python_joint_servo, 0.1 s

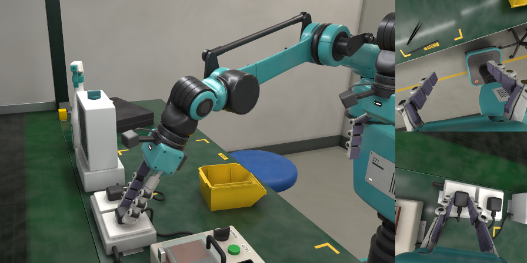R joints -22 76 102 -16 65 22, 861 90 66, 48 -7 -88, 3 -99 10, 34. L joints 10 6 129 0 90 -10, 418 246 163, 0 0 -100, 0 -100 0, 116. Torso joints 87. Camera 953 758 478, -31 -89 -35, -95 32 3
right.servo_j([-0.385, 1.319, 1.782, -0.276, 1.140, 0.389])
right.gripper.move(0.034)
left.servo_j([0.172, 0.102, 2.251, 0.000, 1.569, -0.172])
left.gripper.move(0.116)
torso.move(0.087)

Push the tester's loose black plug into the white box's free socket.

right.servo_j([-0.387, 1.321, 1.768, -0.286, 1.147, 0.410])
right.gripper.move(0.000)
left.servo_j([0.172, 0.101, 2.251, 0.000, 1.569, -0.172])
